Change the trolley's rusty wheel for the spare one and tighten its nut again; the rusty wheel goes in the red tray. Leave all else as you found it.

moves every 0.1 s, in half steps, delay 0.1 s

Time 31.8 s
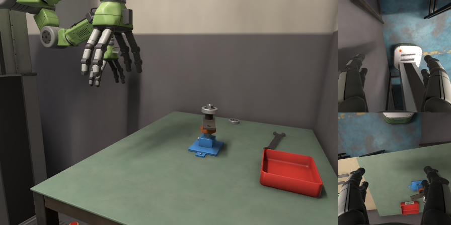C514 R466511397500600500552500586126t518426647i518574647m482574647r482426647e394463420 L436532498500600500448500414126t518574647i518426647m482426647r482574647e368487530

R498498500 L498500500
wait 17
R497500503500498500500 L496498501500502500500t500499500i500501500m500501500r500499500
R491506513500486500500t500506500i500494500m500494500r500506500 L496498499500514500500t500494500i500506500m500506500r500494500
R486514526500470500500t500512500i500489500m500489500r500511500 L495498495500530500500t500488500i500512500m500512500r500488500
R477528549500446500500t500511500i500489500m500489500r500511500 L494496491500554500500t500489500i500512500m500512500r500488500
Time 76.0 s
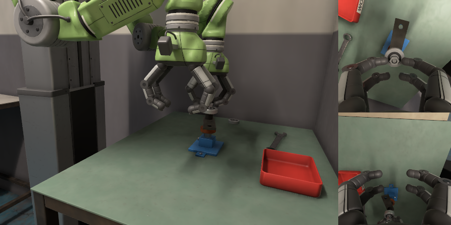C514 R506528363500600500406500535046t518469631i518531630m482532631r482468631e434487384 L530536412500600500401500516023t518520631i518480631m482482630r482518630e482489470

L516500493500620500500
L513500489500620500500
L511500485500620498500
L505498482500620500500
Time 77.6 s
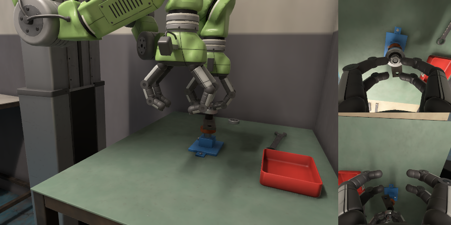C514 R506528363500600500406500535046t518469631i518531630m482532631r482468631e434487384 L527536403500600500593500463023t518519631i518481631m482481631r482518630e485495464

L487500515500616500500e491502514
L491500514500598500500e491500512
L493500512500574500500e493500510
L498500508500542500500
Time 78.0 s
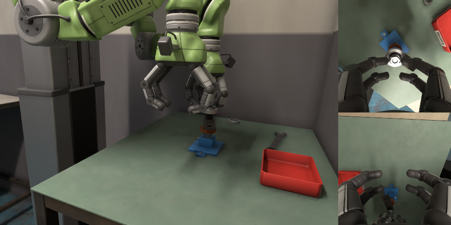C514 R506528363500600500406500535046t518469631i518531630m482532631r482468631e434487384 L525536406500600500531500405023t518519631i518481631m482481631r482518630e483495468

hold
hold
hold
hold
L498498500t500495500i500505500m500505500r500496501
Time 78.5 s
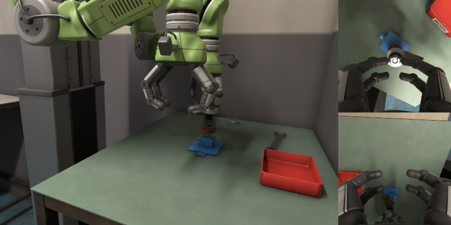C514 R506528363500600500406500535046t518469631i518531630m482532631r482468631e434487384 L525536407500600500520500402023t518519631i518481631m482481631r482518630e483495468

L498498500500494500500
L500500498500478500500t500495500i500505500m500506500r500495501
L502500494500456500500t500501499i500501499m500501499r500499499
L505500490500422500500t500495496i500510494m500510494r500490494
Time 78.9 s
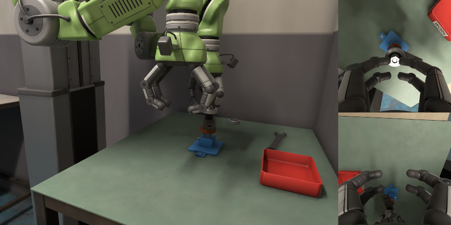C514 R506528363500600500406500535046t518469631i518531630m482532631r482468631e434487384 L525536406500600500530500405015t518515631i518484631m482486631r482514631e483495468

L509500486500394500500t500488492i500519488m500518488r500482488
L513498489500380500500t500485490i500523484m500521485r500479485
L515498491500378500500t500487492i500521487m500513492r500487492
L516498495500378500500t500486493i500520489m500512494r500488494
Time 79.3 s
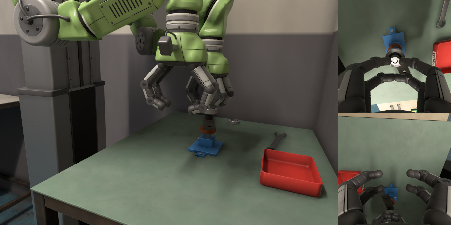C514 R506528363500600500406500535046t518469631i518531630m482532631r482468631e434487384 L527536404500600500587500451013t518515630i518486630m482494626r482507626e484491466

L518498499500378500500t500488494i500518491m500510496r500490496
L518498503500376498500t500490495i500515492m500507497r500493497
L518500507500378498500t500493496i500512494m500504498r500496498e502488500
L515500511500376498500t500495497i500509496m500501499r500499499
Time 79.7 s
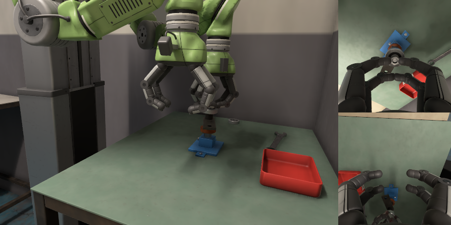C514 R506528363500600500406500535046t518469631i518531630m482532631r482468631e434487384 L531536403500600500593500537013t519514631i518486630m482494627r482506627e486486465

L513500515500378500500t500496498i500507497m500499500r500501500
L509500519500378500500t500497499i500505498m500498501r500502501e496490508
L505500520500378500500t500498499i500504499m500497502r500503502e493500510
L501500520500378498500i500504499m500497502r500503502e491504512
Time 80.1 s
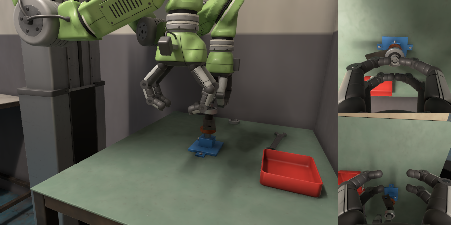C514 R506528363500600500406500535046t518469631i518531630m482532631r482468631e434487384 L534536407500600500520500598013t519515631i518485631m482492628r482508628e485483466

L497500520500378500500t500499499i500503499m500497501r500503501e491502514
L493500520500378500500e489500513
L489500517500376500500t500498499e489502513
L485500515500378500500t500496499i500506497m500502499r500498499e487502513
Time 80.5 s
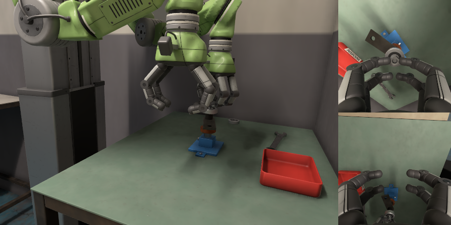C514 R506528363500600500406500535046t518469631i518531630m482532631r482468631e434487384 L533536410500600500445500584014t519515630i518485631m482489629r482511629e484483468

L483500511500378500500t500495498i500508496m500504498r500496498e487502513
L482500507500378500500t500495498i500509496m500505498r500495498e489500511
L480500505500376500500e491502510
L480498499500378500500t500496498m500501500r500499500e494502508
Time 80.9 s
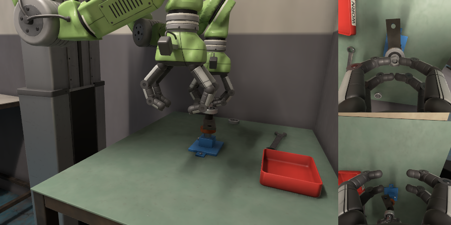C514 R506528363500600500406500535046t518469631i518531630m482532631r482468631e434487384 L530536412500600500401500510013t519514630i518485631m482493628r482507628e481484471

L480500495502382500500i500507497m500499500r500501500e496500504
L484500493500400500500t500497499i500506498m500499501r500502501e498500502
L488500493500424500500t500498499i500505498m500498501r500502501e500502500
L492500498500456500500i500504498m500497501r500502501e500502500
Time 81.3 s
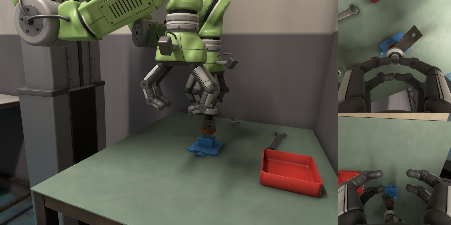C514 R506528363500600500406500535046t518469631i518531630m482532631r482468631e434487384 L526536411500600500422500438013t519514631i518485631m482492628r482508628e480484472

Lt500499499m500497501r500502501e500502500
Li500503498r500502501
L500500500t500498499i500504498r500501500
Lt500496499i500507497m500502499r500498499
Lt500497499i500506498m500503499
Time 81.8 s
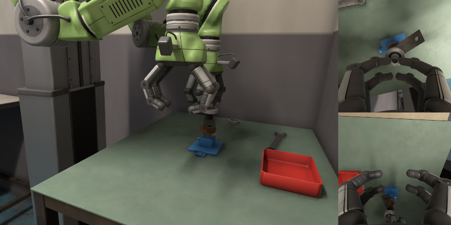C514 R506528363500600500406500535046t518469631i518531630m482532631r482468631e434487384 L526536411500600500430500428014t519515630i518485630m482490629r482510629e480484472

Lt500499500i500502500m500501500r500499500
L500500500500502500500t500501500i500499500m500498501r500502501
L500500502500504500500t500502500i500498500m500496501r500503501
L500500502500510500500t500503500i500498500r500504501
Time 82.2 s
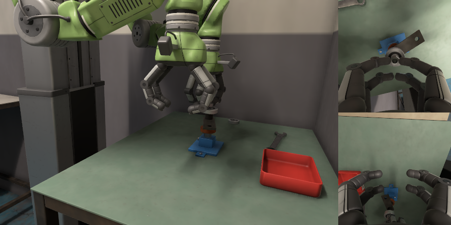C514 R506528363500600500406500535046t518469631i518531630m482532631r482468631e434487384 L526536411500600500430500429015t519516631i518484631m482490629r482510629e480484472

L502500504500528500500t500503500i500497500m500496500r500504500
L506500504500550500500t500503500i500496500m500496500r500505500
L510500507500578500500i500497500m500495500r500505500
L514498507500600500500i500499500m500495501r500505501
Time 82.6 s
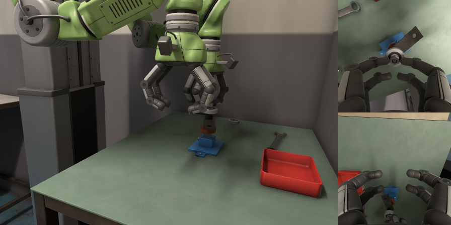C514 R506528363500600500406500535046t518469631i518531630m482532631r482468631e434487384 L527536411500600500417500444021t519519631i518482631m482486629r482514629e481485472

L516498503500612500500
L518500501500614500500
L516500497500614500500t500499500
L516500495500614500500
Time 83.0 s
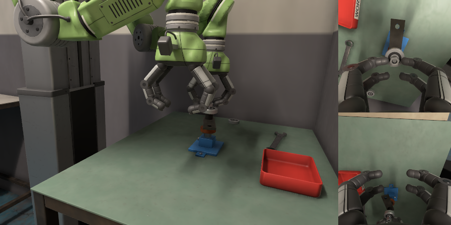C514 R506528363500600500406500535046t518469631i518531630m482532631r482468631e434487384 L530536412500600500401500517023t519520631i518480631m482482630r482518630e482488470

L515498491500616500500
L511498489500614500500
L507498484500614500500
L505500482500614500500
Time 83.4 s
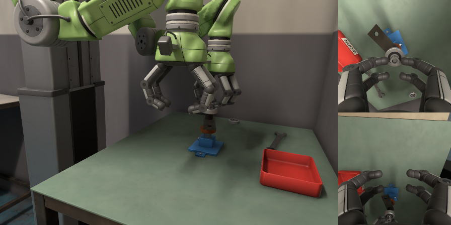C514 R506528363500600500406500535046t518469631i518531630m482532631r482468631e434487384 L533536410500600500455500589022t519519631i518480631m482482630r482518630e485492466

L501500482500614500500
L497500484500614500500
L493498486498614500500e504504492
L491498485498616500500e502498494
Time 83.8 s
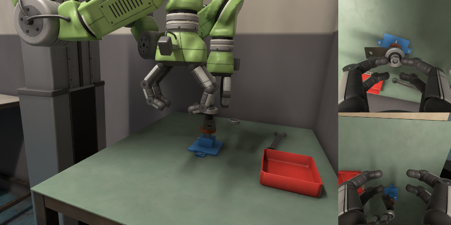C514 R506528363500600500406500535046t518469631i518531630m482532631r482468631e434487384 L533536406500600500536500593022t519519631i518480631m482482630r482518630e487495464

L487500487500614500500e500498496
L484500491500614500500e498500498
L482498495500614500500e496500502
L482498497500616500500e494500506
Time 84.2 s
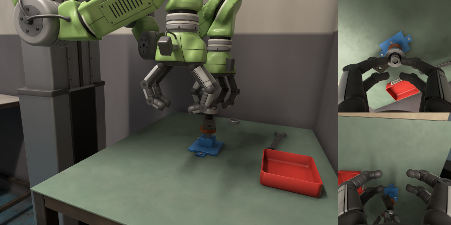C514 R506528363500600500406500535046t518469631i518531630m482532631r482468631e434487384 L531536404500600500593500537022t519519631i518480631m482482630r482518630e487494463

L482500501500614500500e492500508
L482500505500614500500e491502510
L481500509498614500500e489502511
L483500511500614500500e489500513
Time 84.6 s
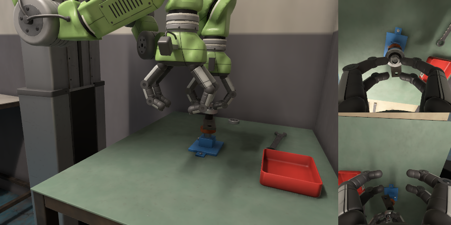C514 R506528363500600500406500535046t518469631i518531630m482532631r482468631e434487384 L527536404500600500590500456022t519519631i518480631m482482630r482518630e485495465

L487500513500616500500e491498514
L491500516500612500500e491502512
L493500516500592500500
L495498512500570500500
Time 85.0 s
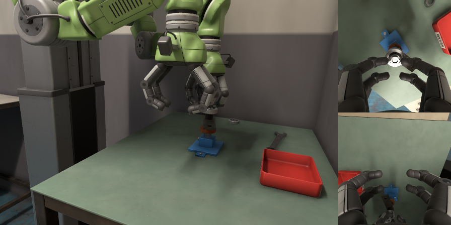C514 R506528363500600500406500535046t518469631i518531630m482532631r482468631e434487384 L525536406500600500539500408022t519519631i518480631m482482630r482518630e484495467

L498498506500540500500
L500500502
hold
hold
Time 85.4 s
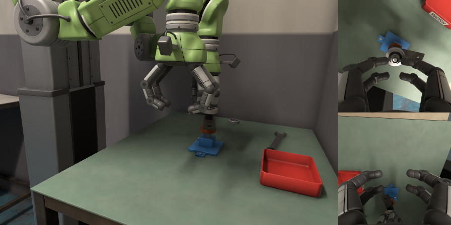C514 R506528363500600500406500535046t518469631i518531630m482532631r482468631e434487384 L524536407500600500506500400022t519519631i518480631m482482630r482518630e483496468

hold
L500498500500498500500t500495500i500505500m500505501r500495501
L500500500500494500500
L500500498500478500500i500505500m500505500r500495500
L500500496500458500500t500500499i500503498m500503498r500497498
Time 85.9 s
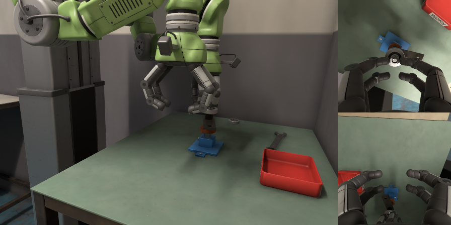C514 R506528363500600500406500535046t518469631i518531630m482532631r482468631e434487384 L525536407500600500509500400016t519515631i518483631m482484631r482516631e483496468

L503500490500426500500t500494495i500511493m500511493r500489493
L505500486500400500500t500488492i500519488m500518488r500482488
L509498486500386500500t500486491i500520487m500518488r500482488
L513498489500384500500t500486492i500520488m500512493r500488493
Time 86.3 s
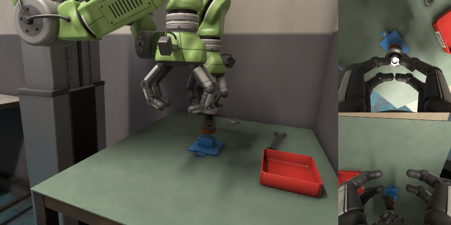C514 R506528363500600500406500535046t518469631i518531630m482532631r482468631e434487384 L525536405500600500555500416013t519514630i518486630m482494626r482506626e484493467

L515498491500382500500t500488494i500518490m500510495r500490495
L516498495500382498500t500490495i500515492m500507497r500493497
L516498499500382498500t500492496i500512494m500504499r500496499
L516498503500384500500t500495497i500509496m500501500r500499500
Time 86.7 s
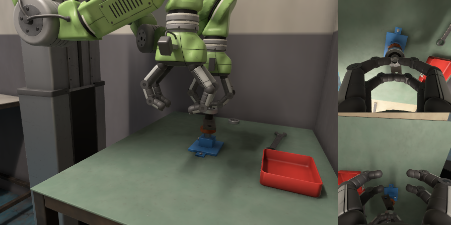C514 R506528363500600500406500535046t518469631i518531630m482532631r482468631e434487384 L529536403500600500599500486012t519514630i518486630m482494626r482506626e485488465

L516498507500384500500t499496498i500507497m500499501r500501501e502488500
L514498509500384498500t499497499i500505498m500498501r500503502
L511498513500382498500t500498499i500504499m500497502r500503502
L509500515500382500500t500498499i500503499r500503502
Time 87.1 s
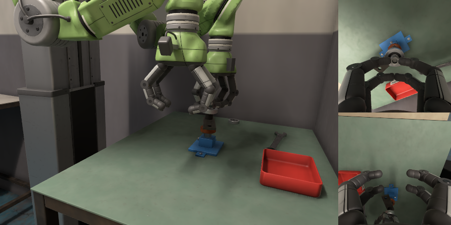C514 R506528363500600500406500535046t518469631i518531630m482532631r482468631e434487384 L532536404500600500576500565013t518514631i518486631m482493628r482507628e486485465

L505500516500382500500m500497501r500503501e496494508
L503500518500384500500t500498499i500502499e493506510
L499500518500384500500m500498501r500502501e491504512
L495498518500382500500t500497499i500503499m500501500r500499500e491502512
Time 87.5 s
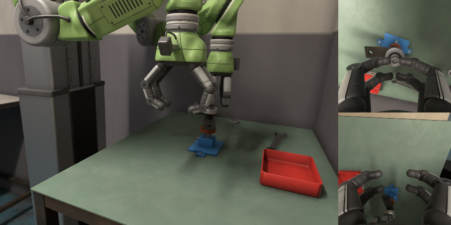C514 R506528363500600500406500534046t518469631i518531630m482532631r482468631e434487384 L534535408500600500502500600014t518515631i518485631m482490629r482511629e485483466

L491500518500382500500t500496498i500506498m500503499r500497499e489504513
L487500515500382500500t500495497i500506497m500504498r500496498e489500513
L485500511500382500500e489500511
L483500509502384500500t500496498m500501499r500499499e491502510
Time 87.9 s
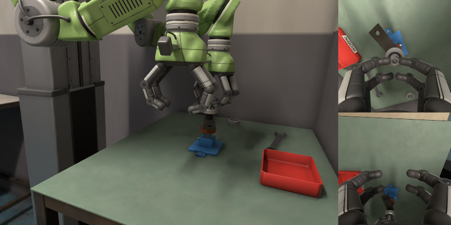C514 R506528363500600500406500535046t518469631i518531630m482532631r482468631e434487384 L532535411500600500419500559013t518514630i518486631m482492628r482508628e482483470

L482500505502384500500t500497499i500505498m500499501r500501501e491502510
L482498503500386500500i500504498e494502508
L484498499500404500500m500498501r500502501e494500508
L488500497500428500500t500498499i500503499
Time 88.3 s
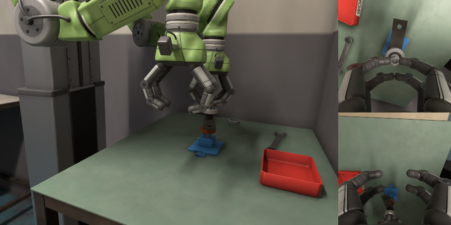C514 R506528363500600500406500535046t518469631i518531630m482532631r482468631e434487384 L529535412500600500400500490013t518515631i518486631m482492629r482508629e481484471

L494498498500458500500i500503499m500498501r500502501
L498494500m500498501r500502501
L500490502
R500500502 L500486504r500501500
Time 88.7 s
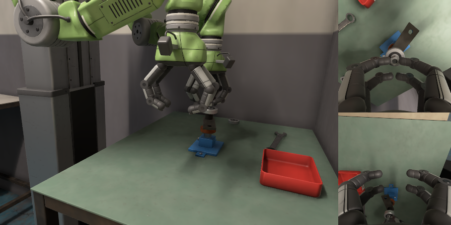C514 R506528363500600500406500535046t518469631i518531630m482532631r482468631e434487384 L527535412500600500410500457014t518515631i518485631m482490630r482511630e481482472

R505500512 L499480512
R514502529 L499478522t500497499i500504498m500501499r500499499
R527506554500498500500 L498484538t500497498i500505497m500502499r500498499
R538508574 L497498550t500496498i500506497
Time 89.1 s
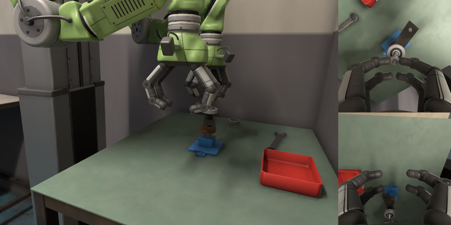C514 R507529366500600500406500535046t518469631i518531630m482532631r482468631e435488382 L527531414500600500410500457014t518515631i518485631m482489630r482511630e480481473

R545508589 L499518558m500502499r500498499
R549508593 L501536560
R551508595 L500554570
R551510595502498500500e562500499 L498566580
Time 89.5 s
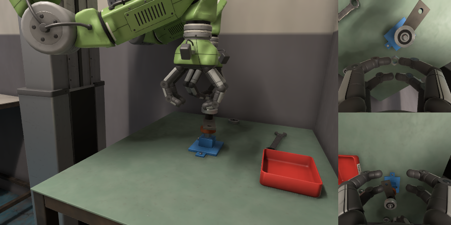C514 R516531383500600499406500534046t518469631i518531630m482532631r482468631e443492376 L527534425500600500409500457013t518514631i518485631m482491629r482509629e474482479

R549510593e562492509 L497570586
R543512589 L497570586
R532520568 L497570586t500497498i500505498m500499500r500501500
R522528541 L497568582
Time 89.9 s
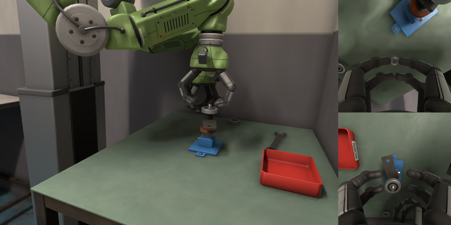C514 R527534404499600499406500533046t518469631i518531630m482532631r482468631e459493379 L527550445499600500409499458013t518514631i518485631m482492628r482509628e460488484

R511530517 L498566564
R504526504 L498558542t500497499
L499544522m500501500r500499500
R498504498 L500532508
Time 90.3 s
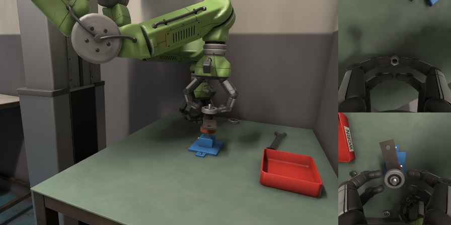C514 R529539408500600500406500533046t518469631i518531630m482532631r482468631e461495380 L527562456499600500409499458013t518514630i518485631m482491629r482510628e455491482

L500516500t500496498i500506497
Lt500497498
L498500500i500505498m500499500
Li500504498r500501500
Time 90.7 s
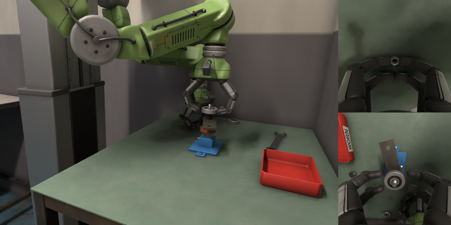C514 R529540408500600500406500533046t518469631i518531630m482532631r482468631e460496380 L527567457500600500409500458013t518515630i518486630m482491628r482509628e455492482

L498500500t500497499
hold
Li500505498
Lm500501500r500499500
Rt500504500i500495500m500495500r500506500 Lt500498499i500503499
R498500498500502500500t500510500i500489500m500489500r500511500 Lt500500499i500501500m500499500r500499500
R498500498500504500500t500507500i500489500m500488500r500512500 Lt500501500i500499500r500502500
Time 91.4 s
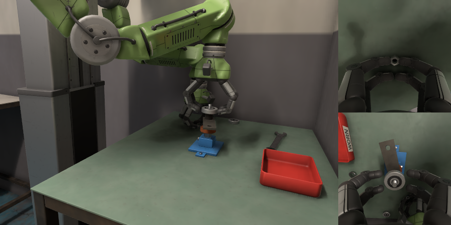C514 R529540408500600500406500533045t518469631i518531630m482531631r482469631e460496380 L527567457500600500409500458013t518514631i518485630m482491629r482509628e455492482

Ri500495500m500495500r500505500 Lt500502500i500498500m500497500r500503500
Rt500501500i500496500m500496500r500504500 L500492500t500502500i500497500m500497500r500504500
Rm500500499r500500499 L500480500t500503500i500497500m500496500r500504500e496502502
Rt500502500i500499500 L502462500500514500500t500508500i500492500m500489501r500510501
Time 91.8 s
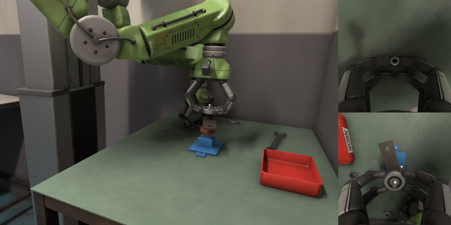C514 R529540408500600500406500535028t518477631i518521631m482522631r482478631e460496379 L527565457500600500409500458018t518517631i518483631m482489629r482512628e455492482

Rm500499500r500501500 L506448500500540500500t500512500i500487500m500484502r500516502
Rt500505497i500490496m500489496r500511496 L510442501500562500500t500513502i500487501m500483502r500517502
Rt500510494i500483491m500482491r500518491 L512446503500578500500t500508501i500491500
Rt500509495 L514448503500584500500t500504501i500496500
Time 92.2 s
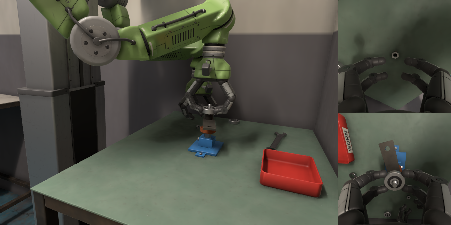C514 R529540408500600500406500534026t518478631i518521631m482521631r482478631e460496380 L528556458500600500402500482040t518528631i518472631m482475630r482525630e455491482

Rt500508496i500485493m500485493r500517492 L514448503500586500500
R500494500t500507496i500486493m500486493r500515492 L514450503500586500500t500500499
R498486500i500487494m500487494r500514493 L514448503502586500500
R498474500t500506496i500488494 L512448505502584500500
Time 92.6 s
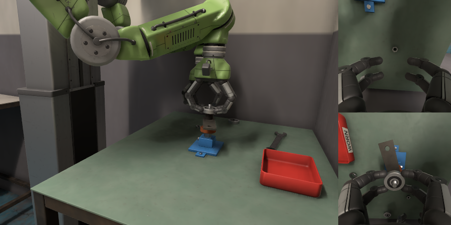C514 R529539408500600500406500535026t518478631i518520630m482521631r482478631e460496380 L531546458501600500409501542047t518532632i518469631m482469631r482531631e457490480

R498460500t500506497i500489495m500488494r500513494 L512448503500584502500
R500456500i500488495 L512452503500584502500
R500466500i500489495 L512452503500582500500
R494480492i500488495r500514494e492478498 L510460503500568500500
